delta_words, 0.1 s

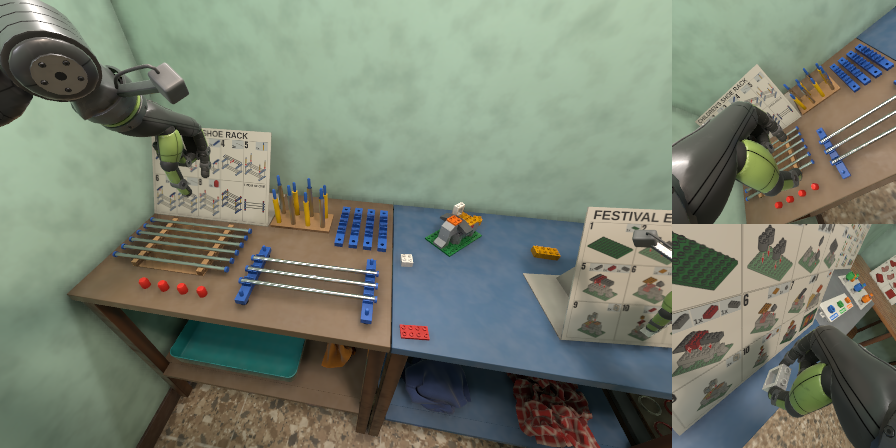R 618 478 274, 0 100 -1, 95 0 33, 15, tips 15 26 124, 15 67 125, 7 44 63, -10 42 56, -22 42 51. L -234 236 393, 0 100 0, -17 0 -99, 25, tips 15 -19 125, 15 -75 125, 6 -44 74, -10 -40 67, -21 -39 59. Base. Camera 601, 0 65 76, 100 0 0

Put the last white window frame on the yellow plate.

R left 45 up 17 away 16 ccw 3 close 15t501512497i502488497m500500500r500500500l501499500 L down 1 tipaway 0 open 1t500500500i501500500m500500500r500500500l500500500 B500500500
